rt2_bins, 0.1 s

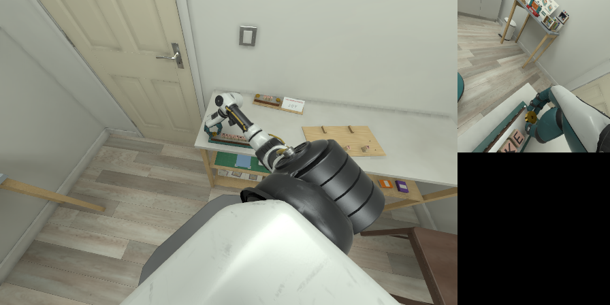R 484 -351 44, 0 0 -100, 59 81 -1, 21, tips 14 27 124, 24 62 126, 6 64 125, -10 43 56, -22 42 51. Base. Head -43 58. Camera 44 -51 708, 38 -35 -85, -68 -73 0

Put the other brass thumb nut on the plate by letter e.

0 128 128 128 128 128 92 239 128 127 128 128 128 128 128 128 128 128 128 128 128 128 128 128 128 128 128 128
